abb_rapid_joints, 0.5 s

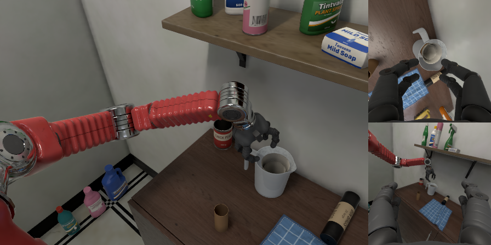R joints 12 17 11 134 98 -83 43, 373 -110 1304, 20 98 -7, 95 -18 26, 126, tips 18 -74 147, 18 74 147, -18 74 147, -18 -74 147. L joints 30 52 -18 100 -138 91 40, 553 477 1095, 40 17 -90, 83 36 43, 44, tips 19 31 147, 18 -30 146, -18 -30 147, -18 30 146. Torso joints 621. Camera 359 -85 1721, -3 75 -66, 100 -4 -9
T_ROB_R: MoveAbsJ [11.8,17.0,11.2,133.6,97.8,-83.1,42.8], vmax, fine, tool0;
T_ROB_R: g_MoveTo 126.1;
T_ROB_R: Set_thumb [18.4,-73.8,146.7];
T_ROB_R: Set_index [18.4,73.6,146.7];
T_ROB_R: Set_middle [-18.4,73.6,146.7];
T_ROB_R: Set_ring [-18.4,-73.6,146.7];
T_ROB_L: MoveAbsJ [29.6,52.3,-17.6,100.0,-138.2,91.0,40.3], vmax, fine, tool0;
T_ROB_L: g_MoveTo 44.4;
T_ROB_L: Set_thumb [18.7,30.6,146.9];
T_ROB_L: Set_index [18.4,-29.7,146.5];
T_ROB_L: Set_middle [-18.4,-30.0,146.9];
T_ROB_L: Set_ring [-18.4,29.7,146.4];
Set_torso [621.4];

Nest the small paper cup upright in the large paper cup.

T_ROB_R: MoveAbsJ [11.8,17.0,11.2,133.6,97.7,-83.1,42.8], vmax, fine, tool0;
T_ROB_L: MoveAbsJ [20.3,58.1,-12.1,116.1,-135.7,94.5,49.3], vmax, fine, tool0;
T_ROB_L: g_MoveTo 69.9;
T_ROB_L: Set_thumb [18.7,43.0,146.9];
T_ROB_L: Set_index [18.4,-43.3,146.5];
T_ROB_L: Set_middle [-18.4,-43.4,146.9];
T_ROB_L: Set_ring [-18.4,43.3,146.4];
